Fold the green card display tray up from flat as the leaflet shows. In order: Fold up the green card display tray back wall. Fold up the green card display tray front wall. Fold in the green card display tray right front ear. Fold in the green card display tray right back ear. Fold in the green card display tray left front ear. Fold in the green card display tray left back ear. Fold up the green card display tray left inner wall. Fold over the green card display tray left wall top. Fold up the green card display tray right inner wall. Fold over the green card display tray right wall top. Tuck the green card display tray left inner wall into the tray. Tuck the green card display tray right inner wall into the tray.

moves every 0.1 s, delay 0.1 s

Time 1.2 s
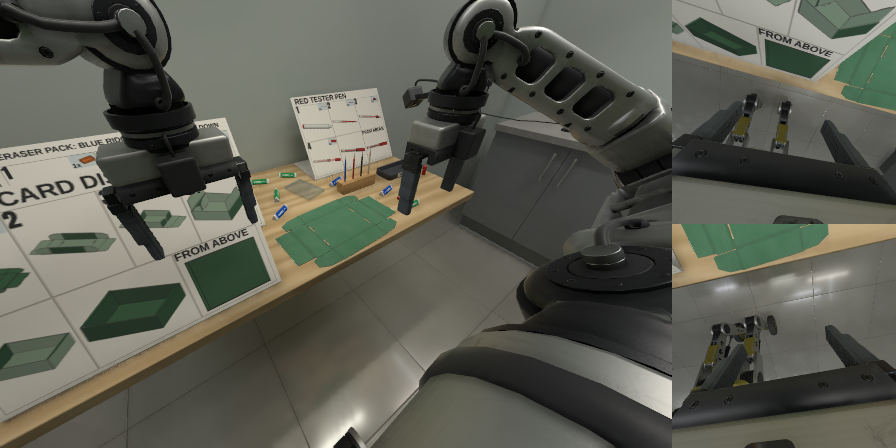C538 R543556332500600500579500561110e605532312 L460556307500600500579500561110e421498247 E463539

hold
B500500498
B500500493
B500500486
B500500478
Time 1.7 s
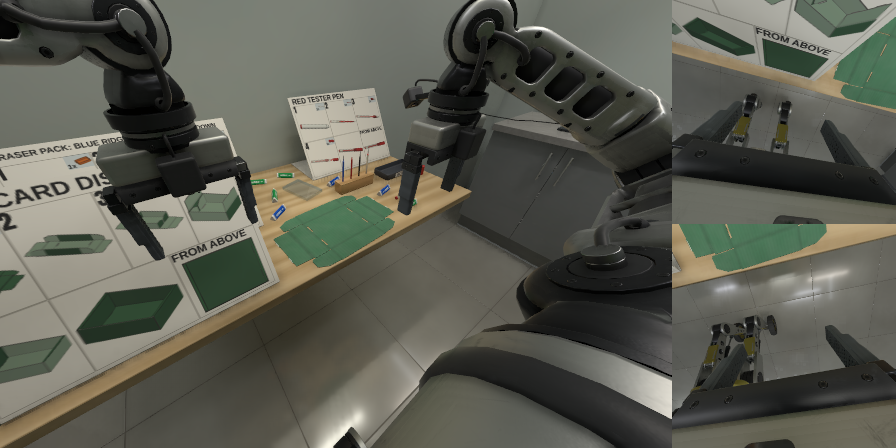C538 R543556332500600500579500561110e604532312 L460556307500600500579500561110e421498246 E463539

B500500471
R501500500 B500500464
L501500500 B500500458
B500500452
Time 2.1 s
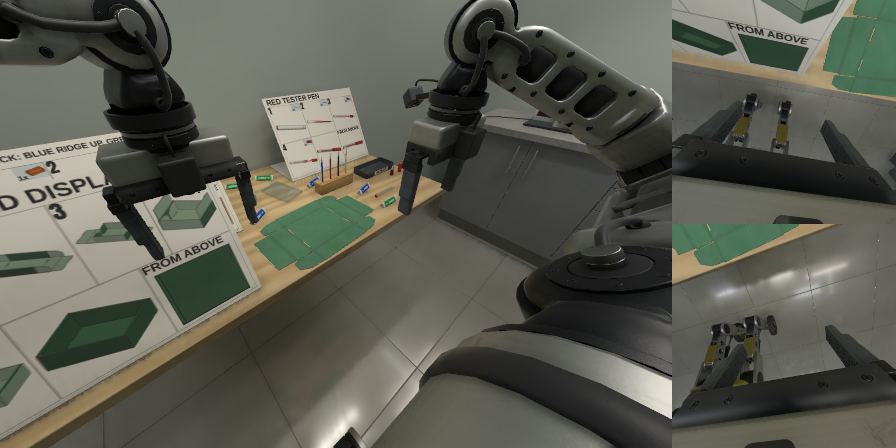C538 R543556332500600500579500561110e603532313 L460556307500600500579500561110e421498245 E463539

B500500446
B500500440
B500500436
R501500500 B500500432
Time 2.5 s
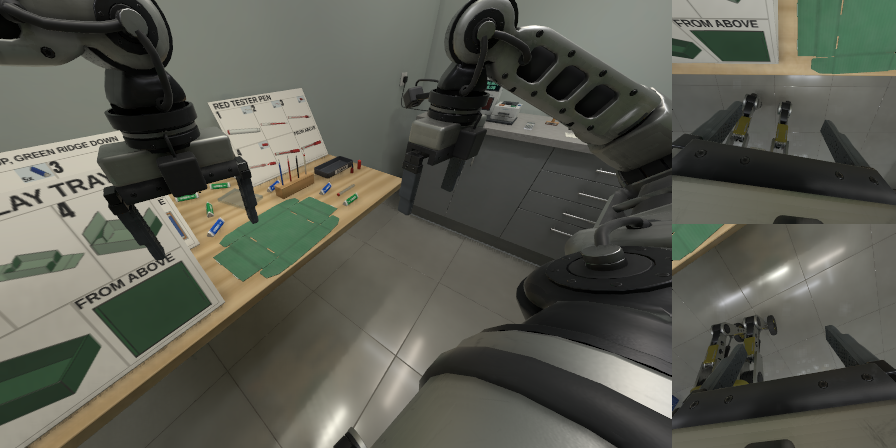C538 R543556332500600500579500561110e603532314 L461556307500600500579500561110e421498244 E463539

L500500501 B500500428
B500500424
B500500422
B500500420
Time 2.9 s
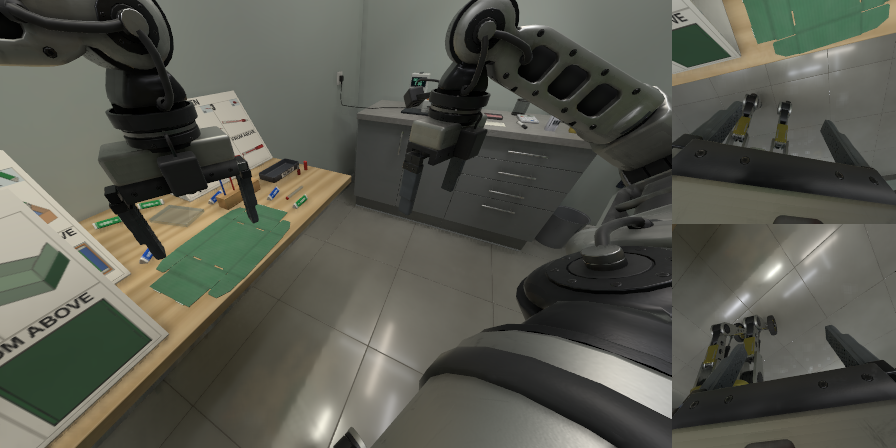C538 R543556332500600500579500561110e602531314 L461556307500600500579500561110e421498244 E463539

R500500499 B500500419
B500500418
B500500418
B500500419
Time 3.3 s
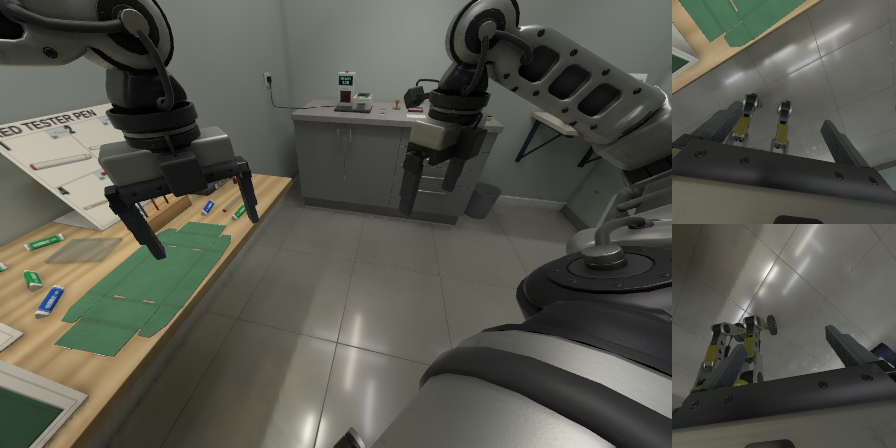C538 R543556332500600500579500561110e602531314 L461556307500600500579500561110e421498244 E463539

B500500421
B500500422
B500500424
B500500428
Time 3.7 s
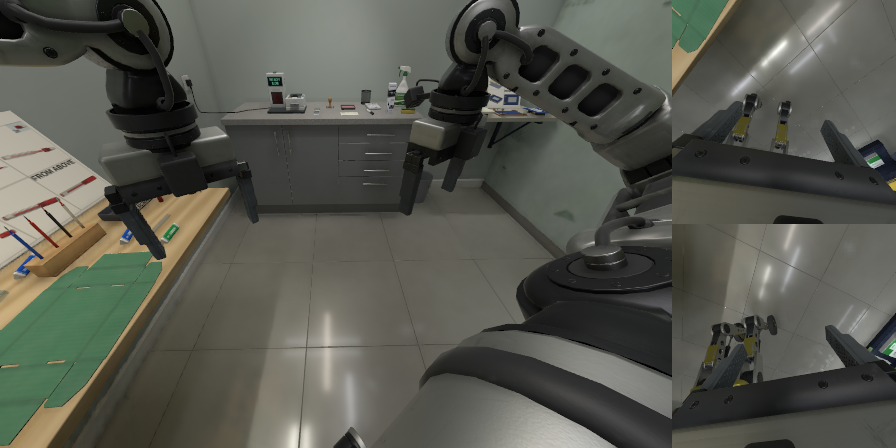C538 R543556332500600500579500561110e605531311 L461556307500600500579500561110e422498247 E463539

B500500432
B500500436
B500500440
B500500446
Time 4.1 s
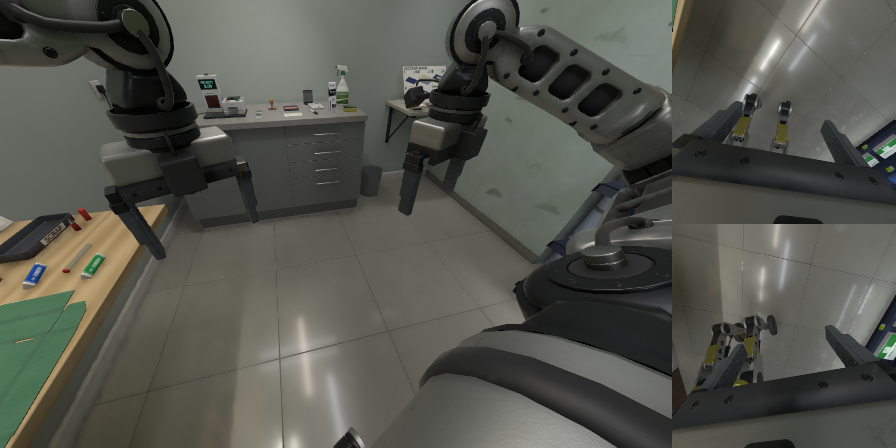C538 R543556332500600500579500561110e603531313 L461556307500600500579500561110e421498245 E463539

B500500452
B500500458
B500500464
R499500500 B500500470
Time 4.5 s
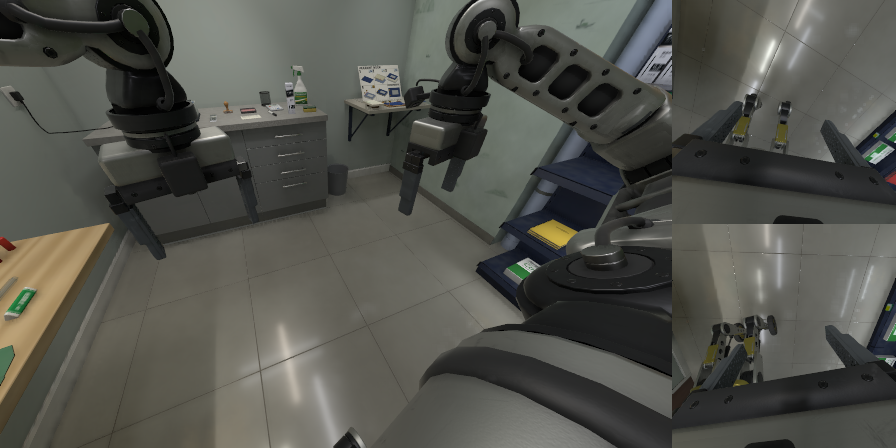C538 R543556332500600500579500561110e604531312 L461556307500600500579500561110e421498246 E463539

L499500499 B500500477
B500500485
R499500501 B500500493
hold
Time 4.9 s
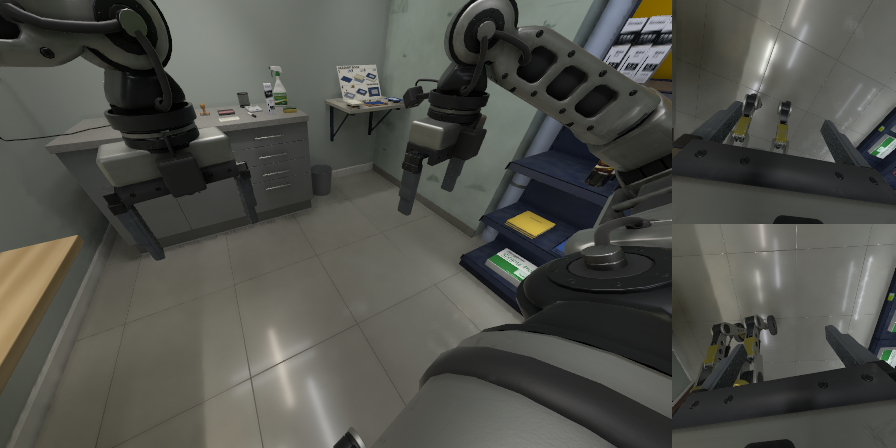C538 R543556332500600500579500561110e605532312 L460556307500600500579500561110e421498246 E463539

R500500500
hold
hold
hold
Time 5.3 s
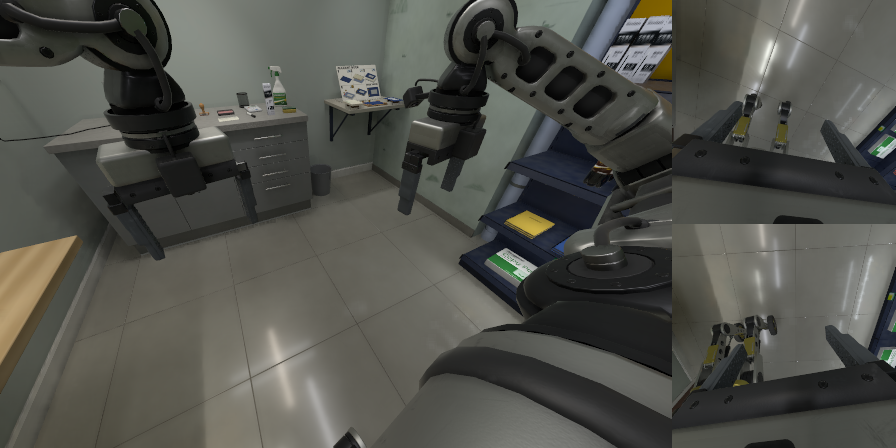C538 R543556332500600500579500561110e605532312 L460556307500600500579500561110e421498247 E463539

hold
L501500500
L503500499500499498500
L507500499500498495500
L510500498499496493500e499498498
L514500497499495492500e500496497
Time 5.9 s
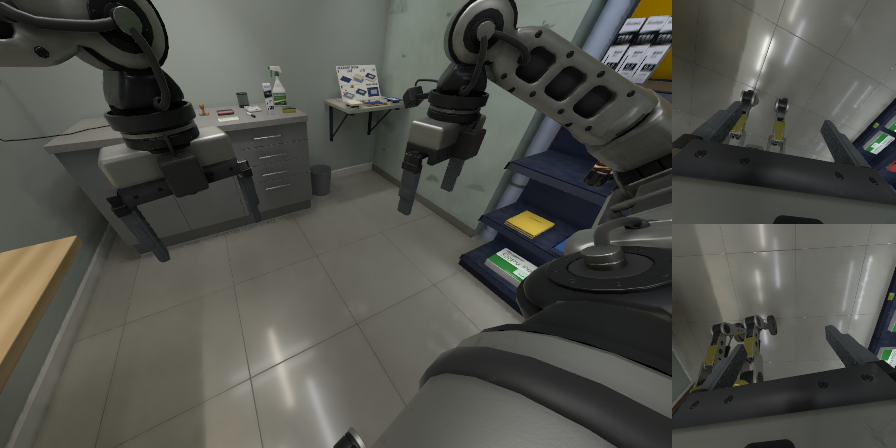C538 R543556332500600500579500561110e605532312 L462556307505600500577496563110e421498246 E463539

L518499497499494490500e498497496
L520497496499492487500e497498496
L523495496498490484500e496498495
L525493497497489482500e496498495
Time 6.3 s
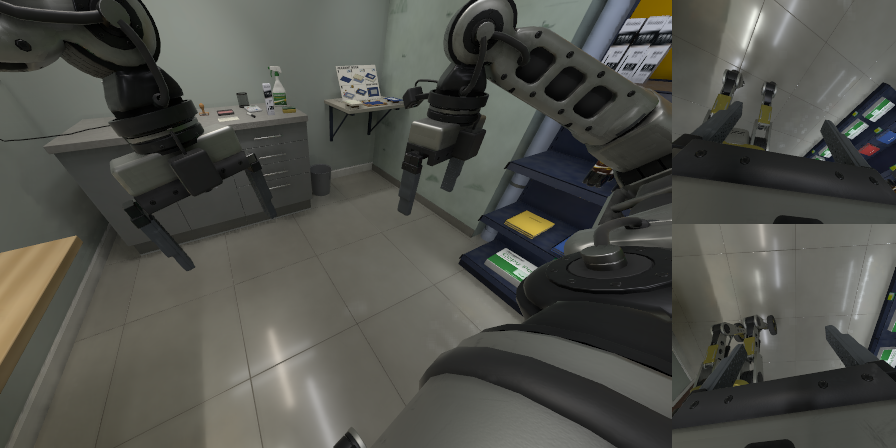C538 R543556332500600500579500561110e605532312 L471555305522597500568484572110e420497245 E463539

L527490498497487481500e496498495
L528486499496484480500e495498494
L528482501494482478500e495497493
L527479504493481477500e495497493
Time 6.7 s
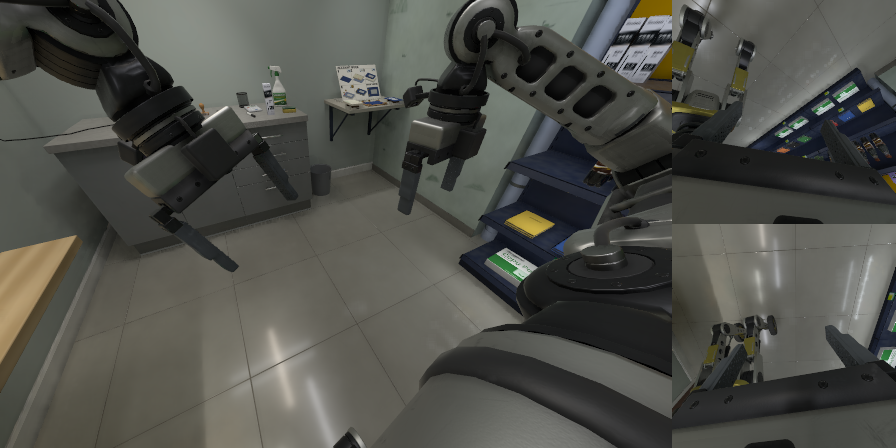C538 R543556332500600500579500561110e604533312 L483550305550587503544472585110e418496242 E463539

L525475507492478476500e494498493
L521471511490476474500e493497491
L516469514488474473500e493497491
L510468519487472473500e493498490
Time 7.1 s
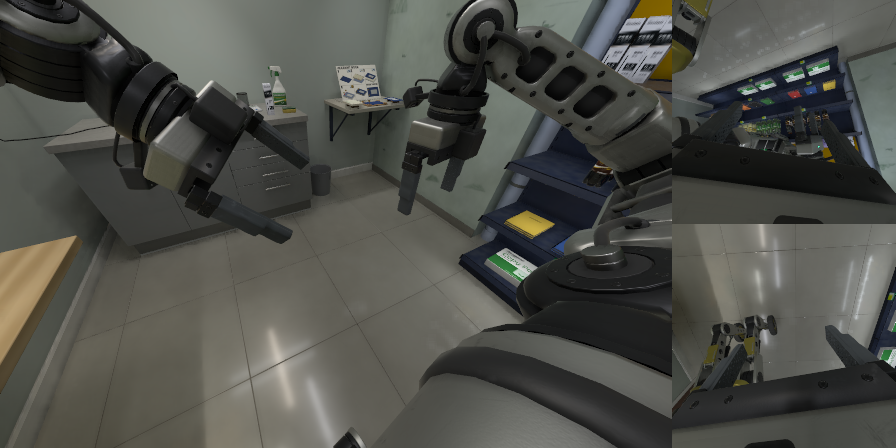C538 R543556332500600500579500561110e605532312 L493538309576563515500476597110e416494239 E463539

L503468522485471473500e493498490
L495469525483469472500e493497489
L486472528481468472500e493497489
L477479529479467472500e493498489
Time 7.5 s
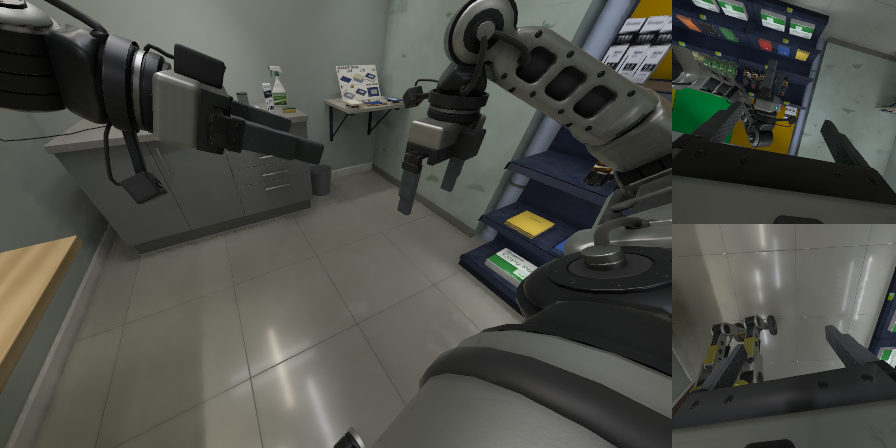C538 R543556332500600500579500561110e605532312 L493524319584535542452510587110e413493234 E463539

L469485529477466472500e493498489
L462493527476466472500e494498488
L456502523475466472500e494498488
L452511517474465473500e493498488
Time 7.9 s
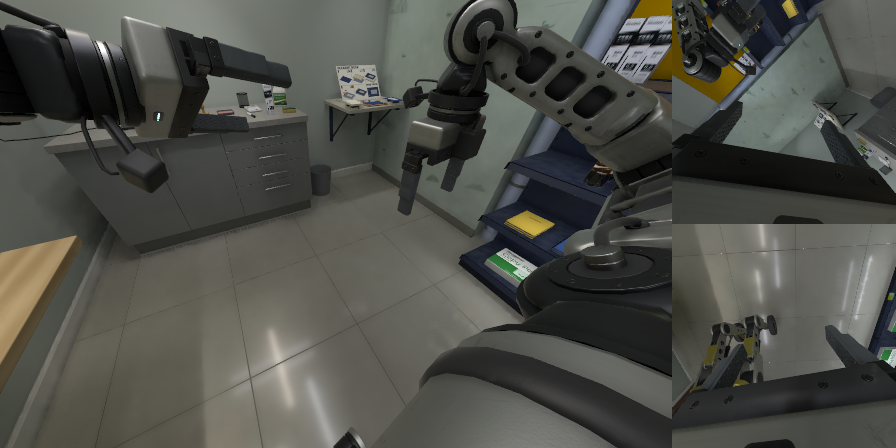C538 R543556332500600500579500561110e605532312 L478519332565523572432561542110e411491229 E463539

L451519510473466474500e494498488
L451528501471467474500e494499488
L454534493471467475500
L457538485470467477500
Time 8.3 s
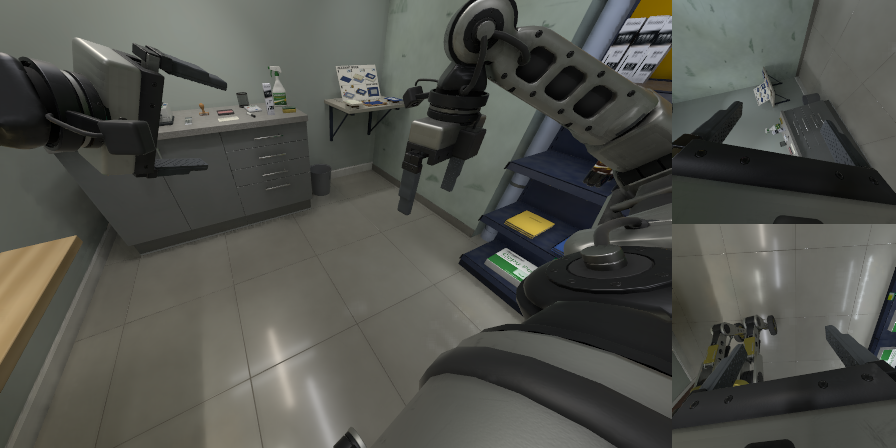C538 R543556332500600500579500561110e605532312 L456530334534537586459589479110e408491224 E463539

L460539478470468478500
L464538471470468481500
L468536465470469484500
L474529461471472487500
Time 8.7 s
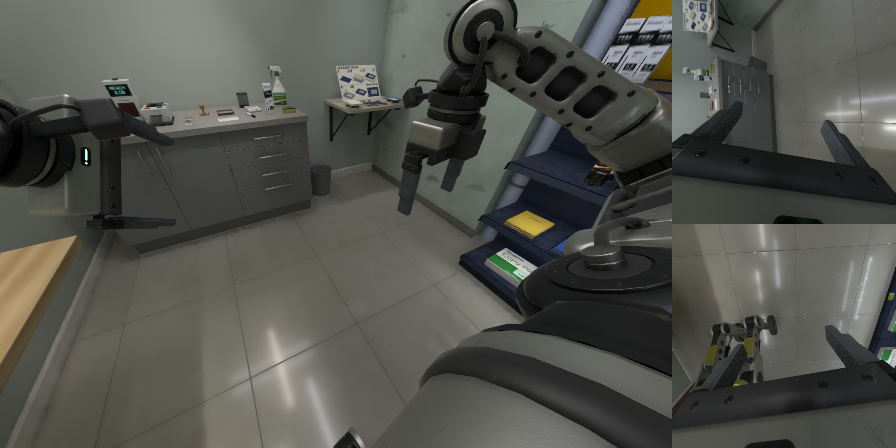C538 R543556332500600500579500561110e605532312 L439547323510567573511573432110e406490219 E463539

L480521462474477491500
L483511467477482495500
L485502473481486498500
L487496478484489500500
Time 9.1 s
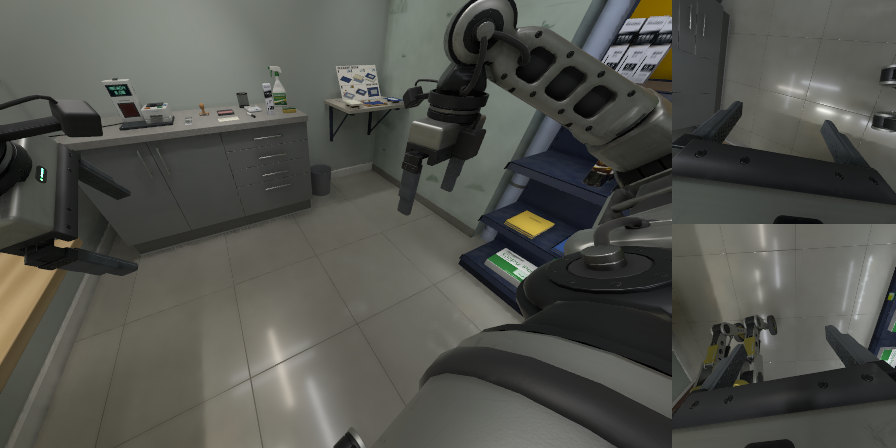C538 R543556332500600500579500561110e605532312 L430554307500589545544541420110e405490216 E463539

L489493481486491501500e503498502
L491493482487493501500e502499502
L493493482488494501500e502499502
L495492483489495500500
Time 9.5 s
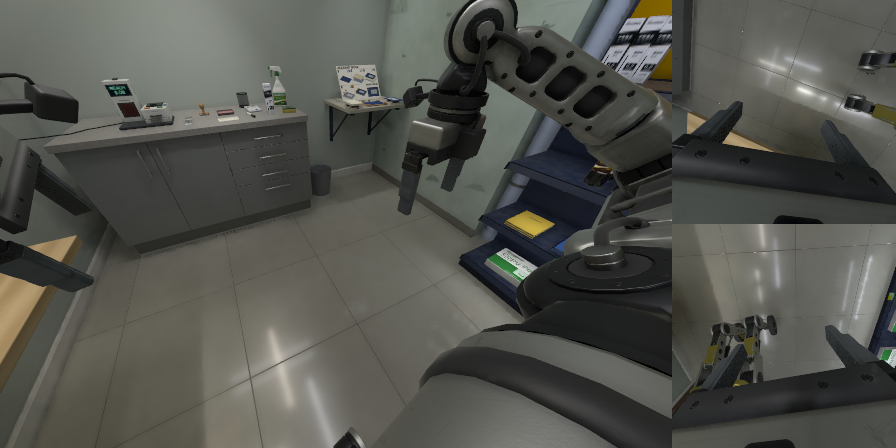C538 R543556332500600500579500561110e605532312 L426552297495597525555524420110e406489216 E463539

L496493485490495500500
L497494487492496500500
L498495490494497500500
L499495492495498500500
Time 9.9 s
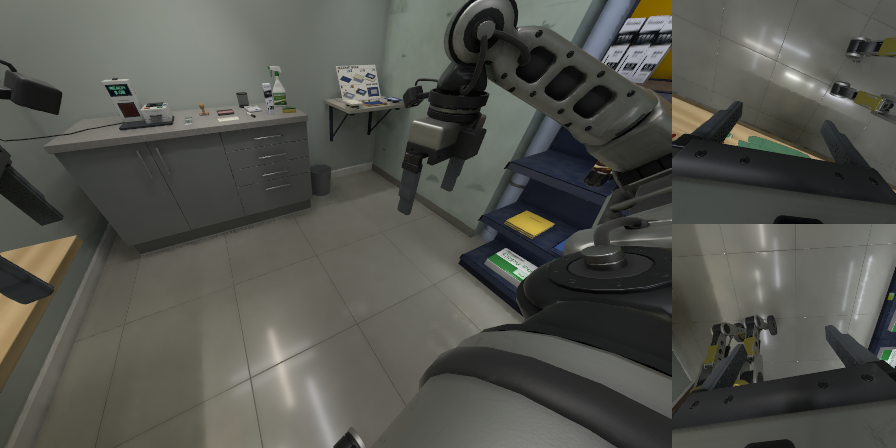C538 R543556332500600500579500561110e605532312 L424549291494599511560512421110e407488216 E463539

L500497494
L500498497499500500500
hold
hold
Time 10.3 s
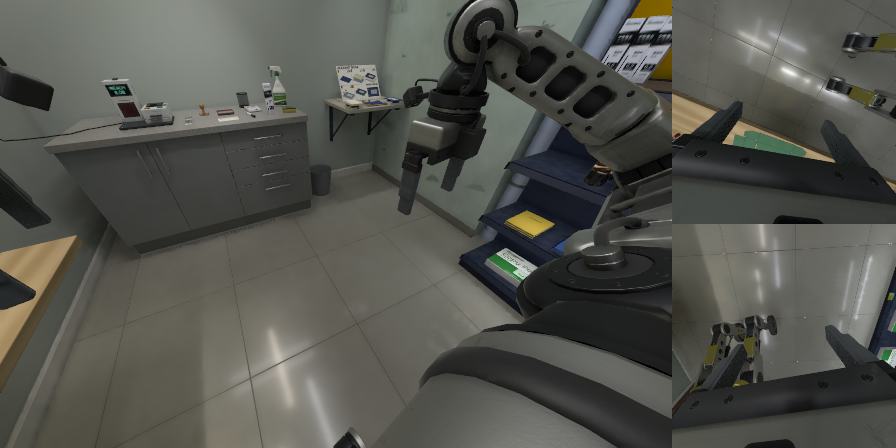C538 R543556332500600500579500561110e605532312 L424547289494600507561509421110e408487216 E463539

hold
R499500500
R497501499499501502500
R492502498497503504500
R486504497495505506500
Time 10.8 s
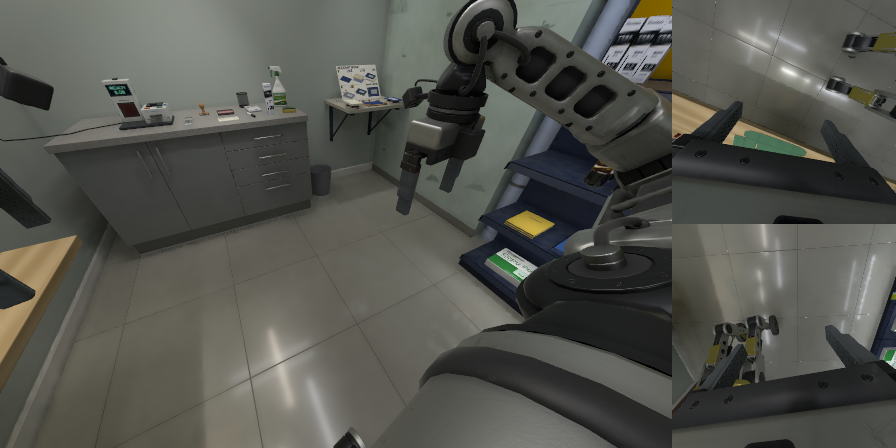C538 R542557332498600499580502560110e605532312 L424547289494600507561509421110e408487216 E463539

R480505497492507509500
R475504495490509511500
R470503493487510513500
R464501491484512515500
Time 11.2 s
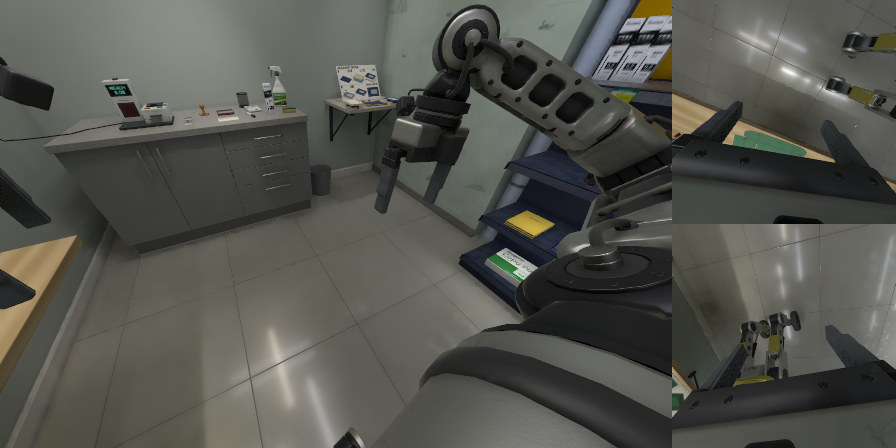C538 R532558330483598487584521549110e603535314 L424547289494600507561509421110e408487216 E463539

R460497489481514516500
R456491487478515517500e494508507
R453484485474515519500e493507507 Le497503501
R451474485471514520500e491509508
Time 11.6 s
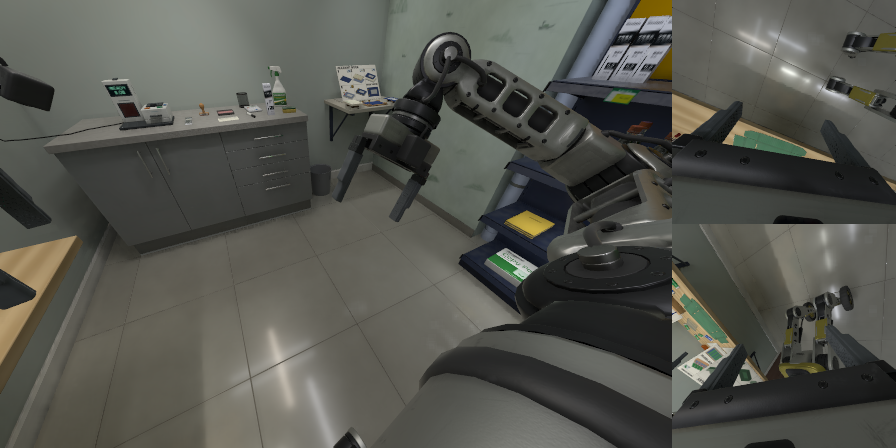C538 R514556324455582464583553519110e599541318 L424548289494600507561509421110e408487216 E463539

R451463484468512520500e488511510
R452451485466511520500e486510511
R456443487463509519500e484507512 L500500500
R460437492461508518500e484503512
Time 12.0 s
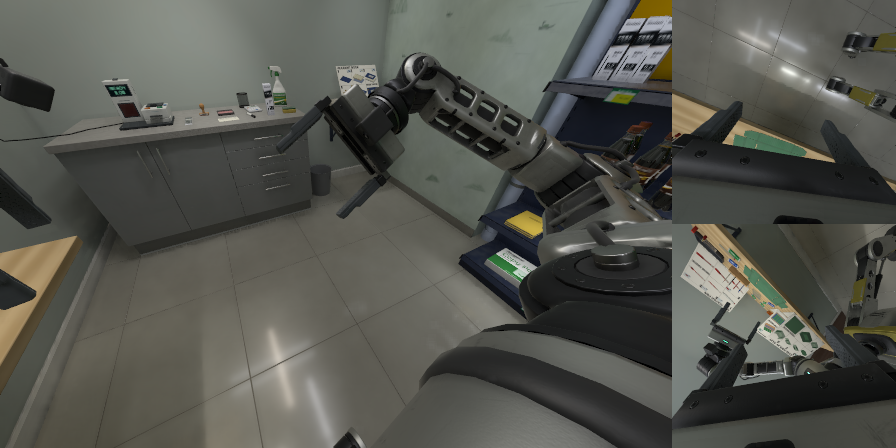C538 R493538317429541443563572472110e593545322 L424548289494600507561509421110e407488216 E463539

R463434499458508515500e483502512
R466434508455507512500e479502513
R467437516453505508500e477498514
R466444523451504504500e476494514
